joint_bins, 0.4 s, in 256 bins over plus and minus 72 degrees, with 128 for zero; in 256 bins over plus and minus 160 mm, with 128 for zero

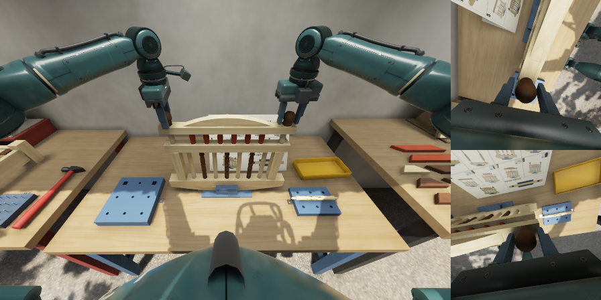R joints 102 34 -89 74 98 -100 -142, 549 -204 384, 0 1 -100, 6 -100 -1, 46. L joints 102 33 -89 75 98 -100 139, 545 195 383, 1 0 -100, -99 -11 -1, 46. Torso joints 364. Base. Head 0 42. Camera 113 1 639, 75 0 -67, 0 -100 0

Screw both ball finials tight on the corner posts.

128 128 128 128 128 128 127 13 128 128 128 128 128 128 129 13 128 128 128 128 128 128
